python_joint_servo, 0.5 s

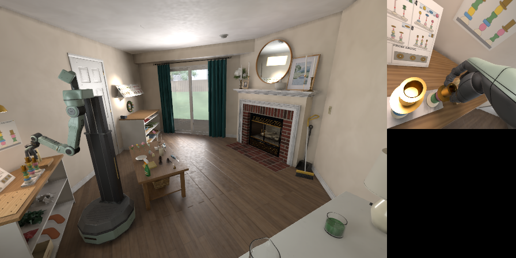R joints 82 14 107 -8 -84 11, 146 -569 168, -1 -1 -100, -9 -100 1, 1, tips 2 41 149, 37 69 150, 9 53 82, -14 50 73. Torso joints 685. Base. Camera 1353 1292 853, -94 -16 -29, -15 99 -4
arm.servo_j([1.433, 0.246, 1.866, -0.148, -1.474, 0.186])
arm.gripper.move(0.001)
arm.move_thumb(0.002, 0.041, 0.149)
arm.move_index(0.037, 0.069, 0.150)
arm.move_middle(0.009, 0.053, 0.082)
arm.move_ring(-0.014, 0.050, 0.073)
torso.move(0.685)
base.move(0.000, 0.000, 0.000)

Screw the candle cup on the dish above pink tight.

arm.gripper.move(0.000)
arm.move_thumb(0.020, 0.050, 0.146)
arm.move_index(0.027, 0.060, 0.145)
arm.move_middle(0.009, 0.053, 0.083)
arm.move_ring(-0.014, 0.050, 0.074)
